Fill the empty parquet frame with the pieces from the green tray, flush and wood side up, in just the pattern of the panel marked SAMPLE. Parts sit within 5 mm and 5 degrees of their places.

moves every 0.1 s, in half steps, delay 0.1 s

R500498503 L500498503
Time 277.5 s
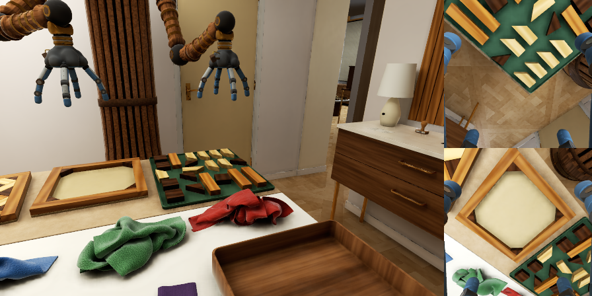C518 R363525486500600500594500535196t500390679i609500679m500609679r391500679e272460537 L504525530500600500406500465195t500610679i610500679m500390679r390500679e444484611

Ri503500499r497500499
Ri513500494r487500494
Ri523500489r477500489
Ri526500486r474500486
Ri522500486r478500486
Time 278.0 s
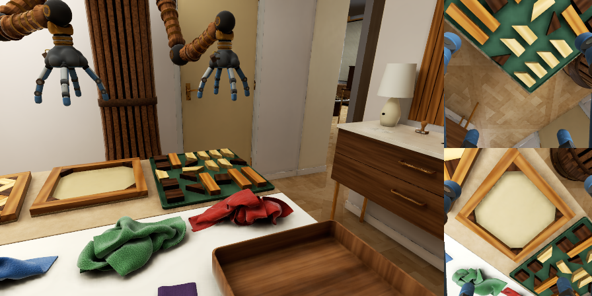C518 R363525486500600500594500535196t500390679i625500672m500609679r375500672e272460537 L504525530500600500406500465195t500610679i610500679m500390679r390500679e444484611

Ri516500488r484500488
hold
hold
Rt500501500
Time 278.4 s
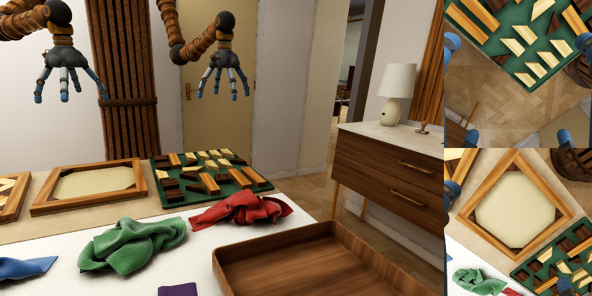C518 R363525486500600500594500535196t500390679i645500659m500609679r355500659e272460537 L504525530500600500406500465195t500610679i610500679m500390679r390500679e444484611

R499498501500504500500t500506500m500494500
R499498501500506500500t500511500m500489500
R500498503500508500500t500512500m500489500
R500500503500510500500t500509500m500489500
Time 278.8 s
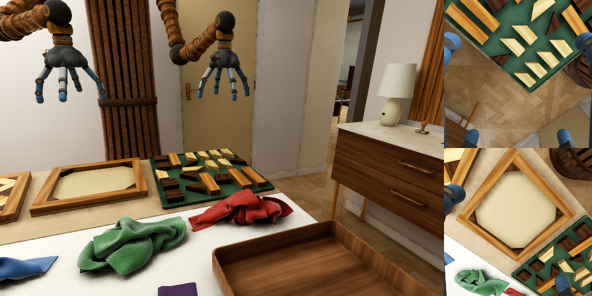C518 R363525486500600500595500532183t500399679i645500658m500601679r355500658e272461537 L504525530500600500406500465195t500610679i610500679m500390679r390500679e444484611

R500500503500510500500t500506500m500489500
R500498503500508500500t500505500m500489500
Rt500505500m500489500
Rt500507500m500489500
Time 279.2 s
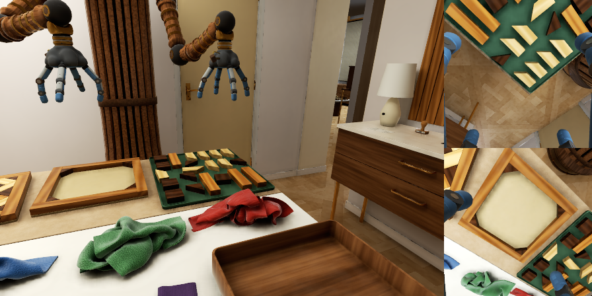C518 R363525486500600501597500526161t500408679i645500658m500588679r355500658e273462538 L504525530500600500406500465195t500610679i610500679m500390679r390500679e444484611

Rt500507500m500489500
Rt500508500m500489500
Rt500508500m500489500
Rt500508500m500489500
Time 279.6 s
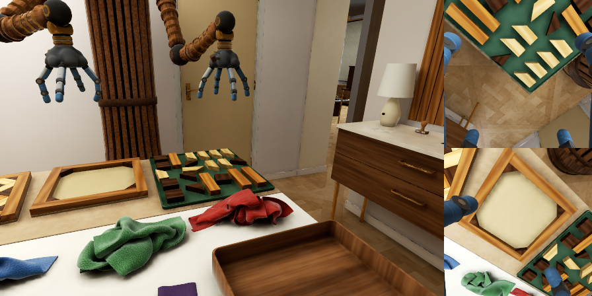C518 R363525486500600501597500526140t500416679i645500658m500576679r355500658e273462538 L504525530500600500406500465195t500610679i610500679m500390679r390500679e444484611

R498498504t500508500m500488500
Rt500508500m500488500
R498498504t500508500m500488500
Rt500509500m500487500
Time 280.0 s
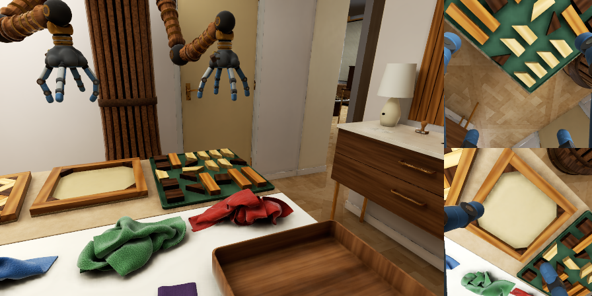C518 R363525486500600501597500526116t500426679i645500658m500562679r355500658e273462538 L504525530500600500406500465195t500610679i610500679m500390679r390500679e444484611

Rt500511500m500487500
Rt500512500m500487500
Rt500512500m500487500 B501502500
Rt500513500m500487500 B503508501
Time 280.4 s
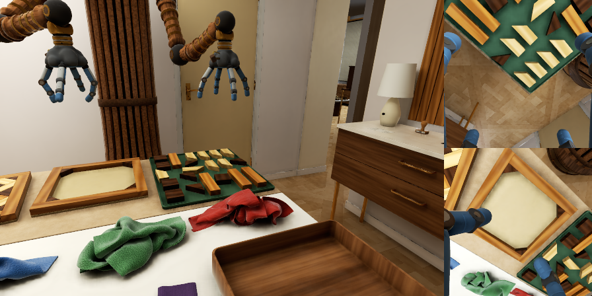C518 R363525486500600501597500526085t500441679i645500658m500545679r355500658e273462538 L504525530500600500406500465195t500610679i610500679m500390679r390500679e444484611

Rt500513500m500487500 B506517502
Rt500513499m500494499 B510526503
R510498505499500501500t500513499m500494499 B513534505
Rt500513500 B516541506
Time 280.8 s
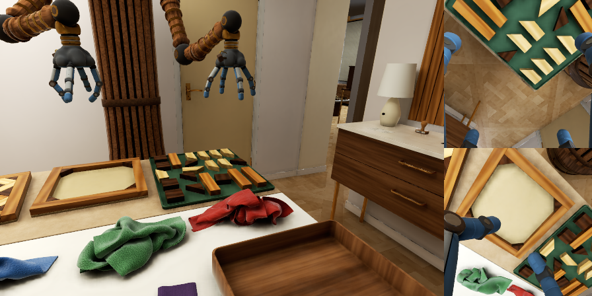C518 R373525486501600500596499526060t500455679i645500658m500535679r355500658e281462537 L513525532500600500407501464195t500610679i610500679m500390679r390500679e451484612

Rt500502500m500498500 B518548506
Rt500506497i497500502m500487495r503500502 B520553507
Rt500502500i501500499m500499500r499500499 B521557508
Rt500507498i499500500m500493497r501500500 B522559508
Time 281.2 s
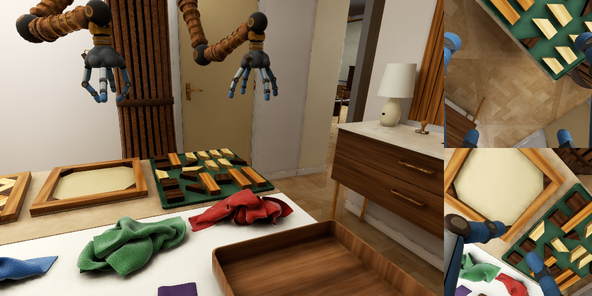C518 R401525487500600500596500529044t500464677i644500659m500528677r356500659e305462536 L540525535500600500408500462195t500610679i610500679m500390679r390500679e475484614

Rt500515494i495500504m500482490r505500504 B523561508
Rt500500501i501500499m500505502r499500499 B523562509
Rt500499501i502500499m500502501r498500499 B523562508
Rt500493505i504500497m500515507r496500497 B522560508
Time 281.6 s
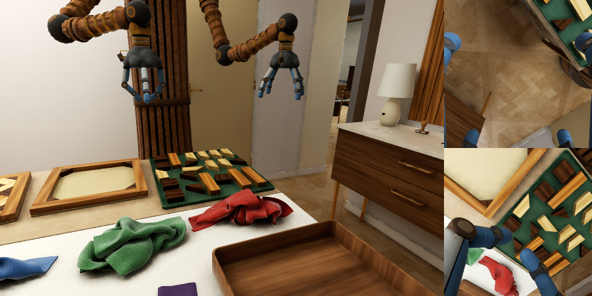C518 R439525489500600500595500531035t500470677i644500659m500524676r356500659e345462535 L577525541500600500409500459195t500610679i610500679m500390679r390500679e512484618

B521556508
B519551507
Ri501500499r499500499 B517545506
R493498501 B515539505
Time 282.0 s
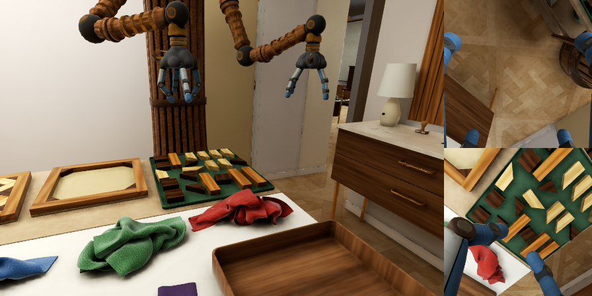C518 R465525491500600500594500533044t500468679i644500660m500532679r356500660e367462535 L602526546500600500409500458195t500610679i610500679m500390679r390500679e532484621

Ri503500497r497500497 B512532504
B509523503
B506514502
B502506501
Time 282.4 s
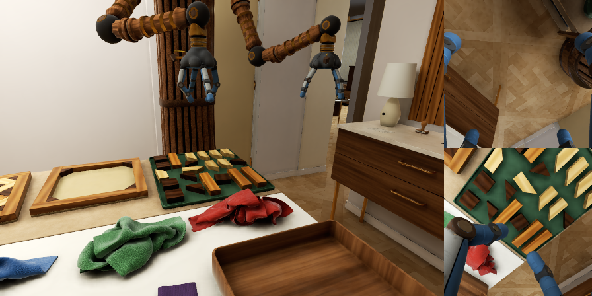C518 R482525492499600500594500534045t500468679i644500660m500532679r356500660e386462535 L617526549500600500410500456195t500610679i610500679m500390679r390500679e550484624

hold
hold
hold
hold
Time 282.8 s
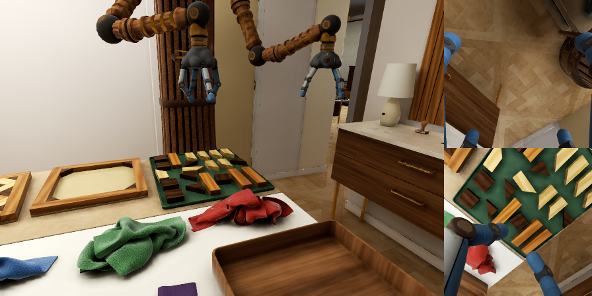C518 R481525492500600500594500534045t500468679i644500660m500532679r356500660e386462536 L616525549500600500410500457195t500610679i610500679m500390679r390500679e550484624

hold
hold
hold
hold
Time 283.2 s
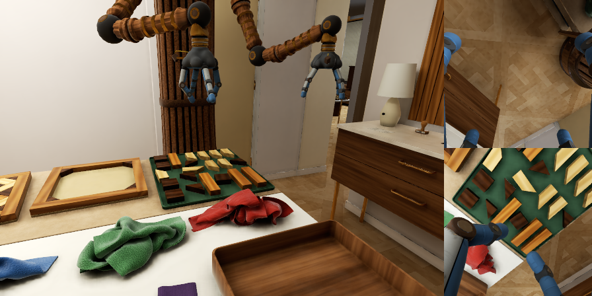C518 R481525492500600500594500534045t500468679i644500660m500532679r356500660e386462535 L617526549500600500410500456195t500610679i610500679m500390679r390500679e550484624

hold
L497496503
R499496501e505504493 Le506504492
Re505512490 Le506514489
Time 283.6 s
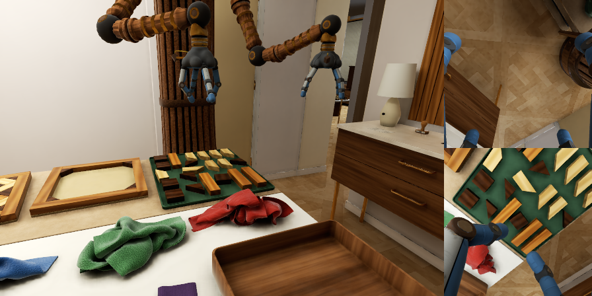C518 R481525492500600500594500534045t500468679i644500660m500532679r356500660e386462535 L617525549500600500410500457195t500610679i610500679m500390679r390500679e550485624

R500498503e506516489 Le508518488
R501498501e506514489 Le509516489
R500500503e505510490 L501498501e509512489
Re505504493
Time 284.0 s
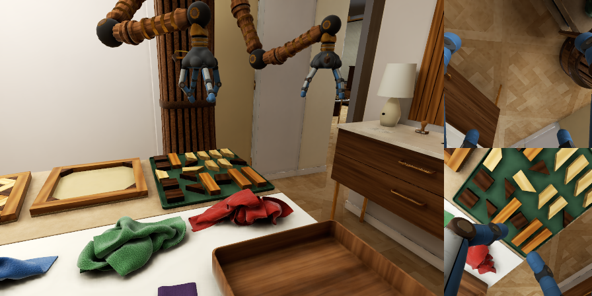C518 R481525492500600500594500534045t500468679i644500660m500532679r356500660e386465534 L617525549500600500410500457195t500610679i610500679m500390679r390500679e551488623

R497498503 L499498501
hold
hold
hold
R505498512
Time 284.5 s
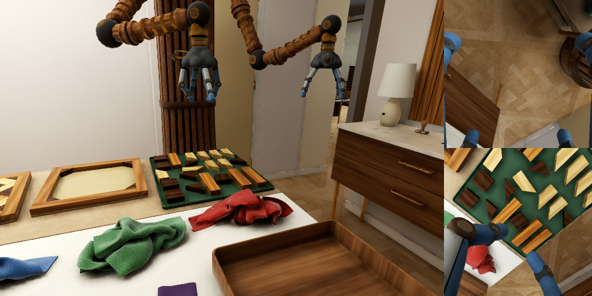C518 R481525492500600500594500534045t500468679i644500660m500532679r356500660e386466534 L617525549500600500410500456195t500610679i610500679m500390679r390500679e551489623

R507498523
R512500540
R520498558
R528498575
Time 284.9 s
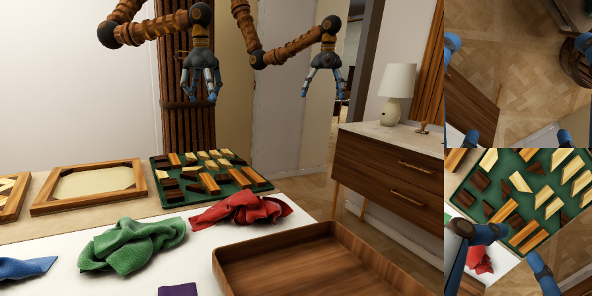C518 R483525497500600500594500534045t500468679i644500660m500532679r356500660e386468535 L617525549500600500410500456195t500610679i610500679m500390679r390500679e551489623

R533498589e517506501
R537500596500498500500e515494489
R537500599e519488482
R537498599e526488481
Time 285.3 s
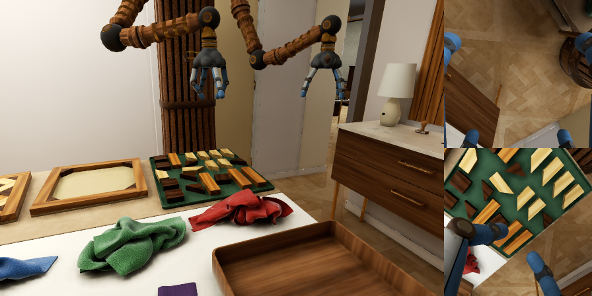C518 R490525515500600499594500535045t500468679i644500660m500532679r356500660e389470537 L617525549500600500410500456195t500610679i610500679m500390679r390500679e551489623

R537498599e534484477
R536500602e539486481
R535506601e545504496
R534536596503498500500
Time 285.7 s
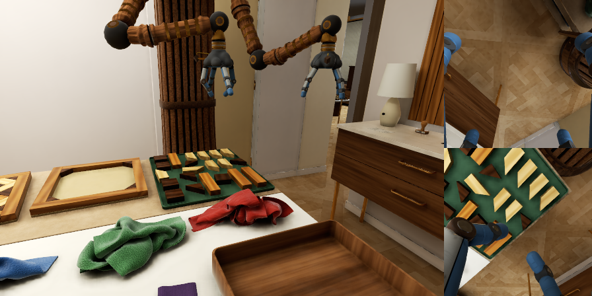C518 R499525540500600499594500535045t500468679i644500660m500532679r356500660e397468533 L617525549500600500410500456195t500610679i610500679m500390679r390500679e551489622

R531578588
R527644571
R519698553
R508708533e517546557
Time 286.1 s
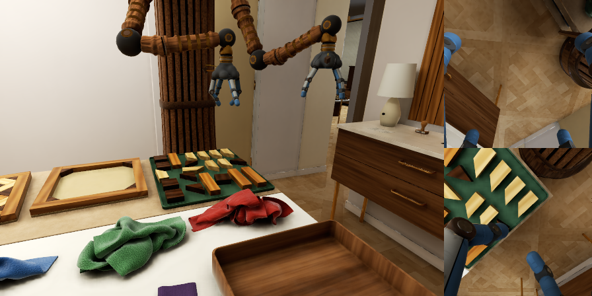C518 R506544556499600500594501535045t500468679i644500660m500532679r356500660e403476540 L617525549500600500410500456195t500610679i610500679m500390679r390500679e551489622

R501694516e520536549
R498684507
R498632504
R497554503
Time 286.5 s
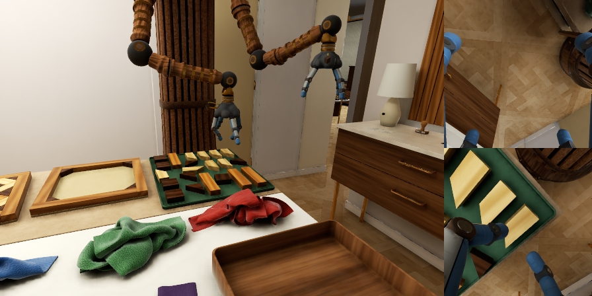C518 R507589562498600501593501536045t500468679i644500660m500532679r356500660e410485553 L617525549500600500410500456195t500610679i610500679m500390679r390500679e551489623

R496508498
hold
hold
hold
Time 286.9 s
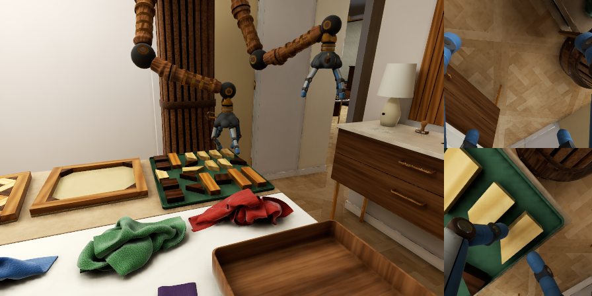C518 R507596562499600500593500536045t500468679i644500660m500532679r356500660e411487555 L617525549500600500410500456195t500610679i610500679m500390679r390500679e551489623

hold
R499500499
hold
L497498503
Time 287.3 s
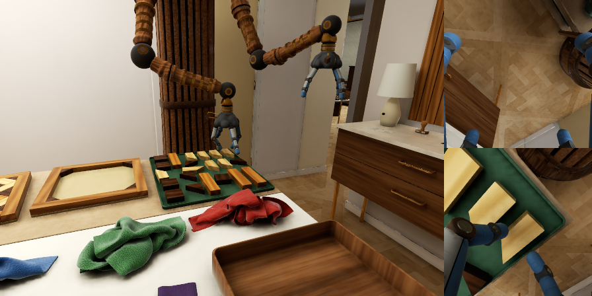C518 R507596561500600500593500536045t500468679i644500660m500532679r356500660e411487555 L617525549500600500410500456195t500610679i610500679m500390679r390500679e551489622

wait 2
R500504500
R501512501
R500520503
R500522503
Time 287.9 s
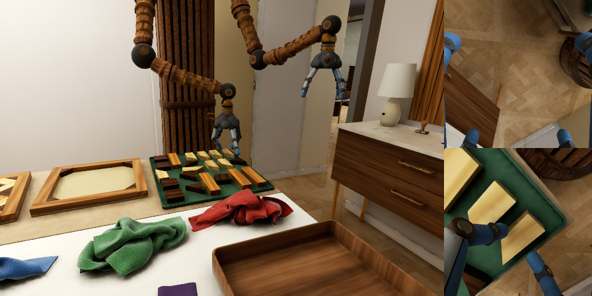C518 R508598561499600500593500535045t500468679i644500660m500532679r356500660e412488556 L617525549500600500410500456195t500610679i610500679m500390679r390500679e551489623

R499518501
R499510501
R497504500
hold
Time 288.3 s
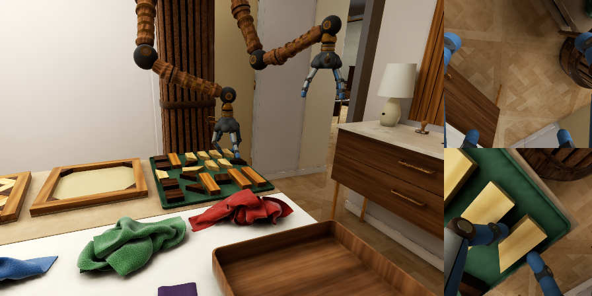C518 R508602562499600500593500536045t500468679i644500660m500532679r356500660e413488557 L617525549500600500410500456195t500610679i610500679m500390679r390500679e551489623

R499500501
hold
Rt500504500i502500498m500497500r498500498
Rt500506500m500495500
Rt500506500
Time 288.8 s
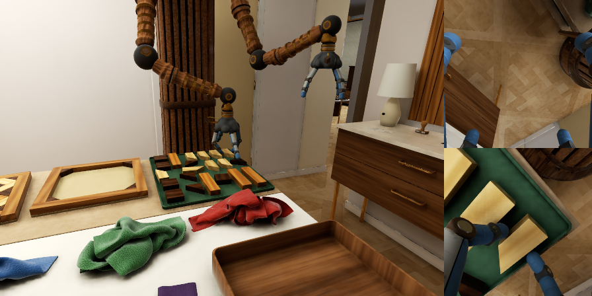C518 R508602561500600500593500536044t500468679i643500660m500532679r357500660e413488557 L617525549500600500410500456195t500610679i610500679m500390679r390500679e551489623

Rt500502499i503500497m500499499r497500497
Rt500505497i502500498m500493497r498500498
Rt500510495i498500501m500486493r502500501
R499496501t500512494i494500504m500482491r506500504
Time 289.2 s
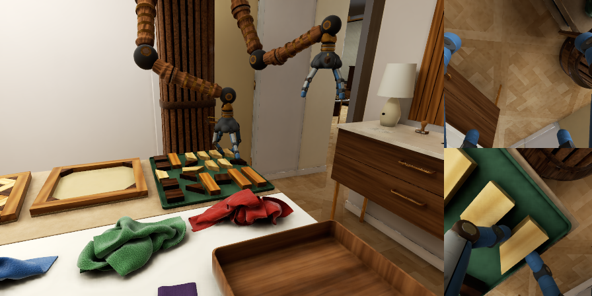C518 R508602561500600500593500536037t500473679i642500661m500529679r358500661e413488557 L617525549500600500410500456195t500610679i610500679m500390679r390500679e551489623

R499490501i493500505m500483492r507500506
R497480500i495500504r505500504
R497470500i498500501r503500502
R496464501
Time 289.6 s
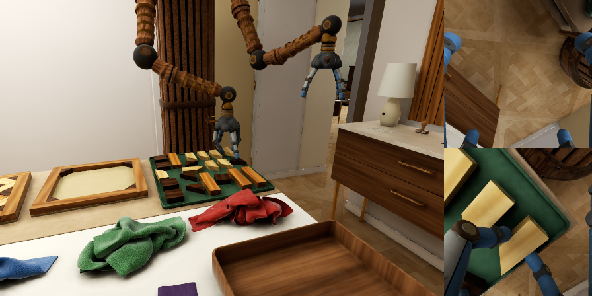C518 R508600561500600500593500535034t500474678i630500670m500527678r367500669e412488557 L617526549500600500410500456195t500610679i610500679m500390679r390500679e551489623

R487468498500504500500i499500500r503500502
R476472492500512500500i496500503r503500502
R461478484500522500500i493500504r503500502
R444482478500532500500e446496498
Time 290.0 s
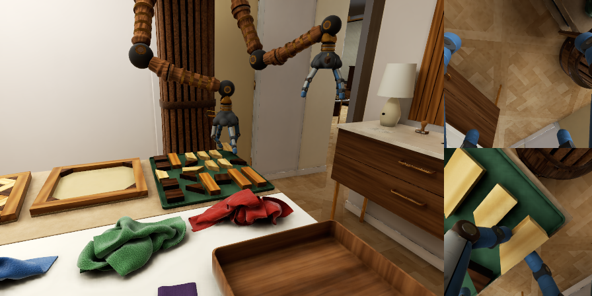C518 R505593561500600500595500531034t500474678i629500671m500527678r371500671e407487555 L617526549500600500410500456195t500610679i610500679m500390679r390500679e551489623

R426488473500540500500i499500500e435488491
R414494465501546501500i498500501e423490502
R407496460501550501500i497500501
R403498462501554501500
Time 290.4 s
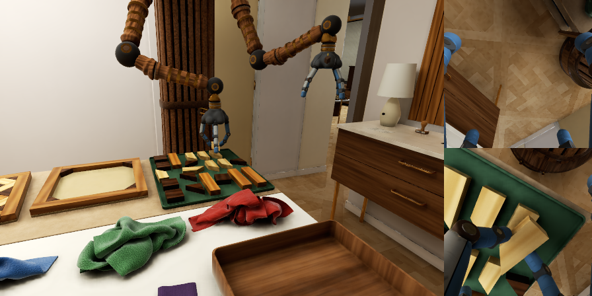C518 R490590554500600500600500502034t500474678i624500673m500527678r372500672e391485555 L617525549500600500410500456195t500610679i610500679m500390679r390500679e551489623

R398500460501556501500
R397500459501558501500i496500502
R396500457500558503500
R396500457500556503500
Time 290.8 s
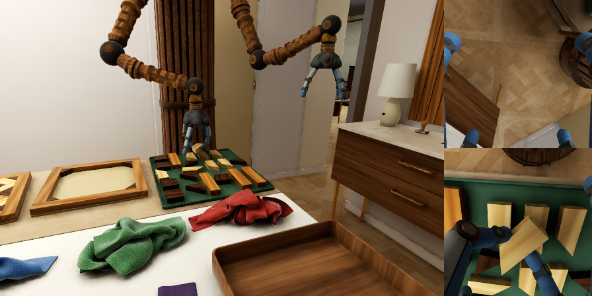C518 R465590543501600500589500454034t500474678i619500676m500527678r373500672e367483565 L617525549500600500410500456195t500610679i610500679m500390679r390500679e551489623

R397498459500556500500
R397498459500558500500
R397500459501558501500e447484534
R397500459500558503500e455484533
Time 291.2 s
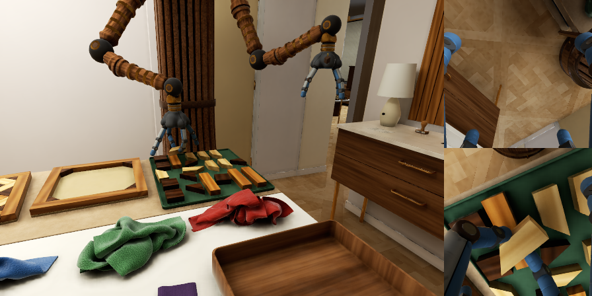C518 R445590535501600500564500423034t500474678i617500677m500527678r373500672e355481574 L617525549500600500410500456195t500610679i610500679m500390679r390500679e551489622

R397498459499556501500e460488539
R397498459500556500500e457478518
R397498459501558501500e455466498
R398498460499558501500e460468498
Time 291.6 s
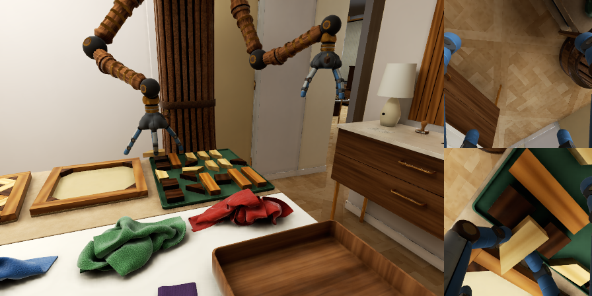C518 R422590525500600500524500403034t500474678i617500677m500527678r373500672e344477581 L617525549500600500410500456195t500610679i610500679m500390679r390500679e551489622

R401500460499554501500e469474507
R407502463500550500500e473474500
R423504470500542500500e482484501
R440506476499534501500e494500508
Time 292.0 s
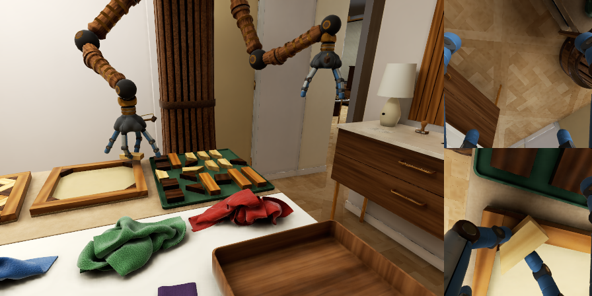C518 R399591515500600500481500402034t500474678i617500677m500527678r373500672e336470581 L617525549500600500410500456195t500610679i610500679m500390679r390500679e551489622

R460508485499524501500
R478512493499512501500
R492508500499504501500
hold
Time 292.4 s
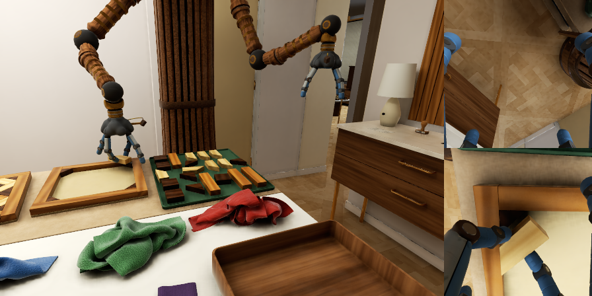C518 R389594511500600500462500407034t500474678i617500677m500527678r373500672e335471584 L617525549500600500410500456195t500610679i610500679m500390679r390500679e551489622

R500498503500500500500
hold
R501498501
R503502503
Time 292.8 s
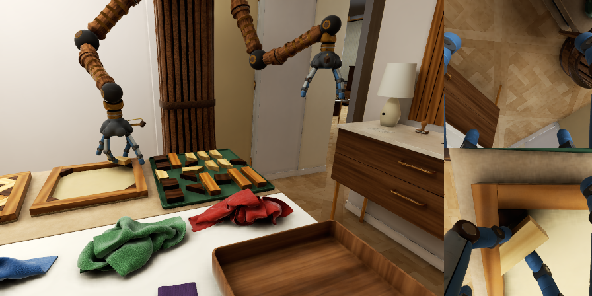C518 R389594511500600500462500408034t500474678i617500677m500527678r373500672e335471584 L617525549500600500410500456195t500610679i610500679m500390679r390500679e551489622

R501508504500502500500
R501512504
R500510503
R500508503
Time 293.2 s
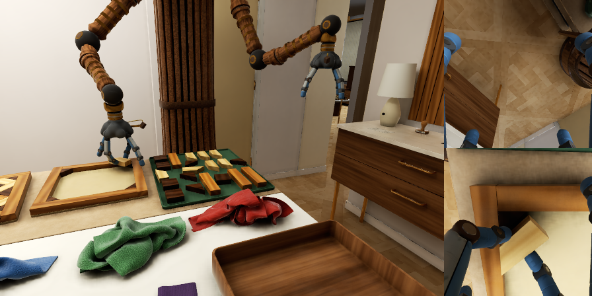C518 R389596511500600501461500408034t500474678i617500677m500527678r373500672e336472584 L617525549500600500410500456195t500610679i610500679m500390679r390500679e551489622

R501506504
R503502506
R501500507
hold
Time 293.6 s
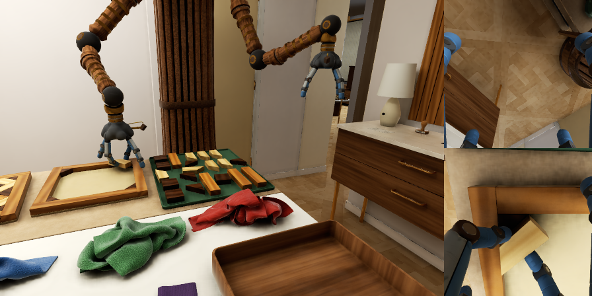C518 R389598512500600500461500408034t500474678i617500677m500527678r373500672e337473584 L617525549500600500410500456195t500610679i610500679m500390679r390500679e551489622

hold
hold
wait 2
R504498504
hold
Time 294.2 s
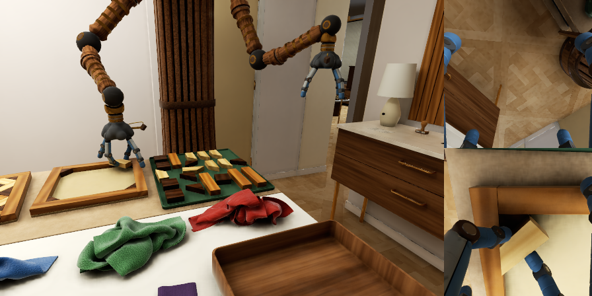C518 R389598512500600500461500408034t500474678i617500677m500528678r373500672e337473584 L617525549500600500410500456195t500610679i610500679m500390679r390500679e551489622

hold
Rt500509496i499500500m500484493
Rt500504498m500493497
Rt500499500i501500500m500501500
R500496503i501500500
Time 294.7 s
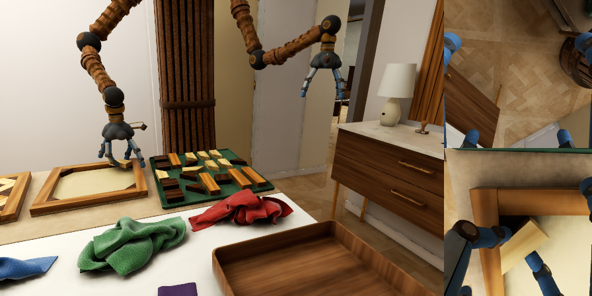C518 R390598512500600500461500408036t500474678i616500677m500529679r373500672e337473584 L617525549500600500410500456195t500610679i610500679m500390679r390500679e551489622

R500488503t500498500m500501500
R503482503t500498500m500501500
R508480506500496500500t500496500m500503500
R516480512500490500500t500489500i514500492m500510500r491500494
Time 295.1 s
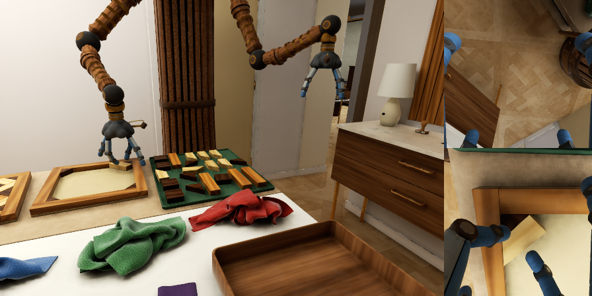C518 R391595513500600500462500407040t500471678i617500677m500530679r373500672e336472585 L617525549500600500410500456195t500610679i610500679m500390679r390500679e551489622

R527482521500482500500t500488500i521500487m500511500r490500493
R544486530500476500500t500490500i521500487
R561490540500468500500i516500489m500505500r494500496e504494478
R572494546500460500500i510500492r495500496e507494469
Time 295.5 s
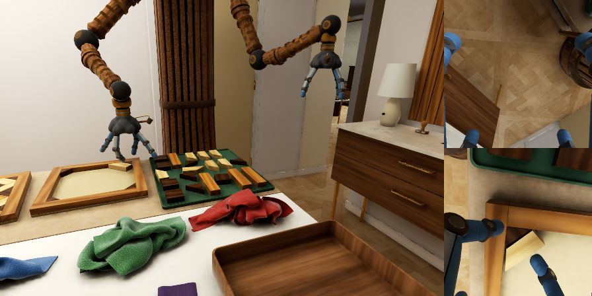C518 R400592519500600500480500402063t500458678i639500664m500541679r363500665e335470583 L617525549500600500410500456195t500610679i610500679m500390679r390500679e551489622

R576496550500456500500i506500494r495500496e513498467
R578498550500454500500i504500496r495500496
R574500549500456500500r495500495
R569502546500462500500r495500495
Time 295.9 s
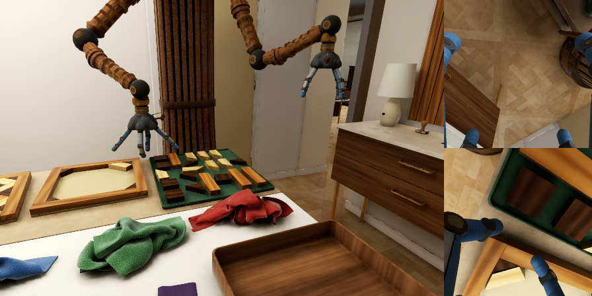C518 R415592528500600500511500401064t500458678i645500658m500542679r358500662e337470577 L617525549500600500410500456195t500610679i610500679m500390679r390500679e551489622

R556506538501468499500
R543510529501476499500
R526514520500486500500r495500496
R515514513500492500500
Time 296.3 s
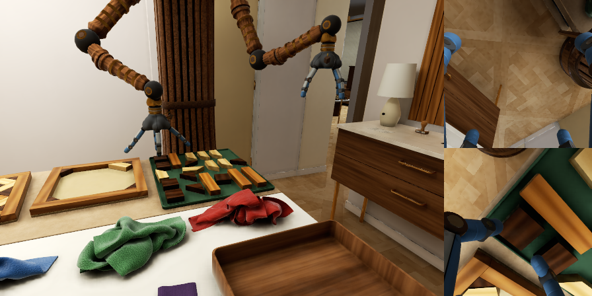C518 R426594535500600500533500406064t500458678i645500658m500542679r359500662e342471571 L617525549500600500410500456195t500610679i610500679m500390679r390500679e551489622

R507508507
Rr496500496
hold
hold
R500506500r496500496
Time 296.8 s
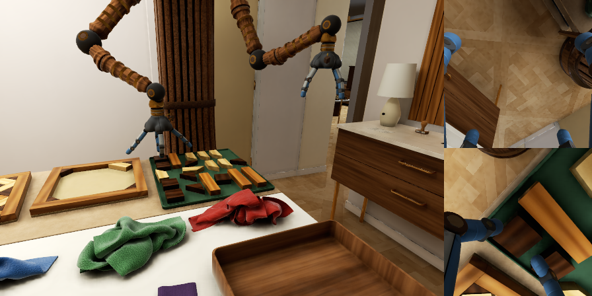C518 R427596536500600500535500406064t500458678i645500658m500542679r357500660e344472571 L617525549500600500410500456195t500610679i610500679m500390679r390500679e551489622

R499514501
R500518503
R500522503
R501518501r496500496
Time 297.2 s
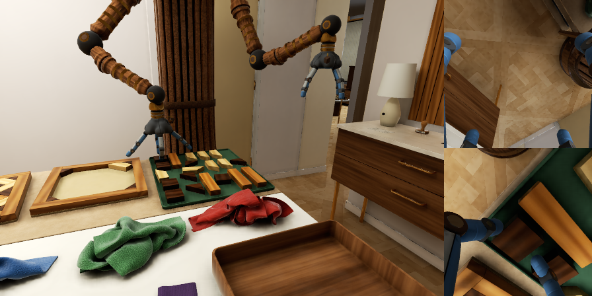C518 R427600536500600500535500406064t500458678i645500658m500542679r357500660e346474571 L617525549500600500410500456195t500610679i610500679m500390679r390500679e551489622

R500512503
hold
Rr497500497
hold
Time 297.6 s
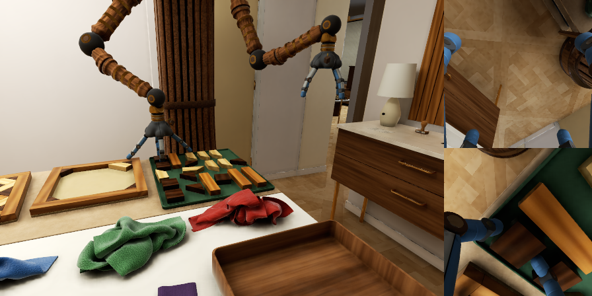C518 R427602536500600500535500406064t500458678i645500658m500542679r357500660e347475571 L617525549500600500410500456195t500610679i610500679m500390679r390500679e551489622

hold
Rt500504500m500496500r497500497
hold
Rm500496500
Rt500499500m500499500
Rt500504499i498500502m500493498r497500498
